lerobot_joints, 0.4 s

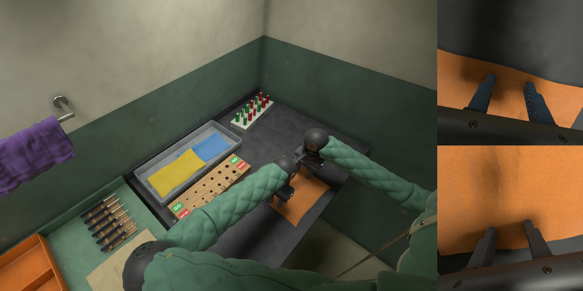R joints -12 11 -7 119 10 -106 102, 486 -253 14, 0 0 -100, 100 0 0, 42. L joints 55 24 -102 109 50 -78 3, 494 -56 14, 0 0 -100, 100 0 0, 44. Torso joints 899. Base. Camera 291 411 854, 51 -45 -73, -70 -71 -4
{"right_j1.pos": -11.6, "right_j2.pos": 11.4, "right_j3.pos": -6.5, "right_j4.pos": 119.4, "right_j5.pos": 10.3, "right_j6.pos": -105.7, "right_j7.pos": 101.9, "right_grip.pos": 38, "left_j1.pos": 55.0, "left_j2.pos": 24.0, "left_j3.pos": -101.9, "left_j4.pos": 108.9, "left_j5.pos": 50.0, "left_j6.pos": -78.1, "left_j7.pos": 2.7, "left_grip.pos": 40, "t1.pos": 898.7, "forward.pos": 0.0, "left.pos": 0.0, "turn_left.pos": 0.0}

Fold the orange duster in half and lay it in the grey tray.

{"right_j1.pos": -11.5, "right_j2.pos": 11.4, "right_j3.pos": -6.5, "right_j4.pos": 119.1, "right_j5.pos": 10.2, "right_j6.pos": -105.5, "right_j7.pos": 101.9, "right_grip.pos": 34, "left_j1.pos": 54.9, "left_j2.pos": 23.9, "left_j3.pos": -101.9, "left_j4.pos": 108.7, "left_j5.pos": 50.0, "left_j6.pos": -78.0, "left_j7.pos": 2.6, "left_grip.pos": 35, "t1.pos": 898.2, "forward.pos": 0.0, "left.pos": 0.0, "turn_left.pos": 0.0}
